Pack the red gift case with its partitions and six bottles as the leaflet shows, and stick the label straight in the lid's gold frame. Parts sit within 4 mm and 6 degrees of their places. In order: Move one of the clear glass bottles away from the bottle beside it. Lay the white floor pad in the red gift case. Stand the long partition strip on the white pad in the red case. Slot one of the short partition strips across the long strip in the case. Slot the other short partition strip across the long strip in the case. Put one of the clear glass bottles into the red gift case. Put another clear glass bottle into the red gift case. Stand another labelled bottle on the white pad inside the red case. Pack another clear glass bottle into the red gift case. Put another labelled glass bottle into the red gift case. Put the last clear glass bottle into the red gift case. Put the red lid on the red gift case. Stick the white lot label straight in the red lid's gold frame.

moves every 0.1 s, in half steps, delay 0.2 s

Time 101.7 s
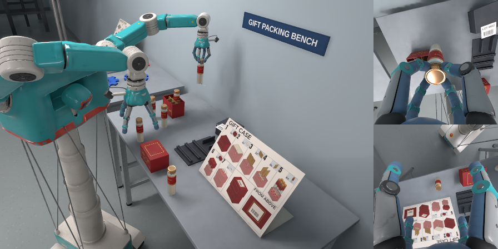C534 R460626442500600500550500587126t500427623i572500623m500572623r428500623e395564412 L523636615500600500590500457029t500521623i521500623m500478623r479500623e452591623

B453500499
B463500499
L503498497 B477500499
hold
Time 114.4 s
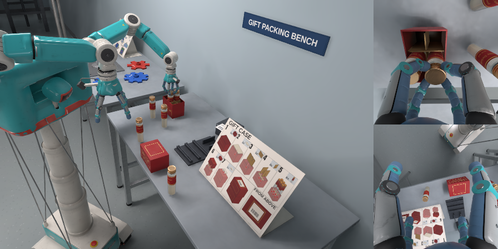C534 R437626454500600500550500587126t500427623i572500623m500572623r428500623e371564425 L482692621499600500474500403029t500521623i522500622m500478623r479500623e425597640

L498498501t500503500i503500500m500497500r497500500
Lt500506500i506500501m500495500r495500500
Li503500501
Li502500500
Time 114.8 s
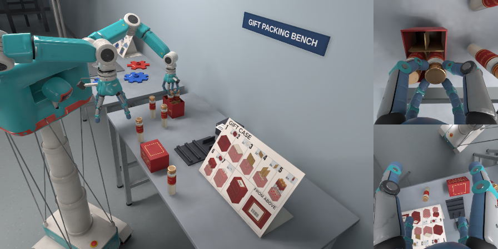C534 R437626454501600500550500587126t500427623i572500623m500572623r428500623e371564425 L482692621499600500474500403037t500525624i525500623m500474624r475500624e425597640

Li501500500
hold
hold
L500480500
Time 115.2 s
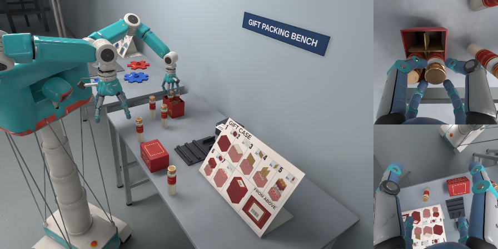C534 R437626454500600500550500587126t500427623i572500623m500572623r428500623e371564425 L482692621499600500474500403045t500529624i528500623m500471624r472500624e425597640

L498462501t500503500i504500500m500497500r496500500
L496452499m500496500
L495446497
L488446496i502500500
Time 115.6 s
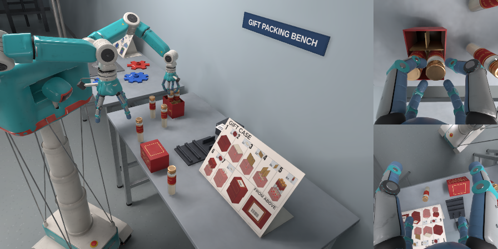C534 R437626454500600500550500587126t500427623i572500623m500572623r428500623e371564425 L482687621499600500474500403047t500531624i530500623m500470624r470500624e423594641

L478452490
L464466480
L450486474
L434510467499500498500
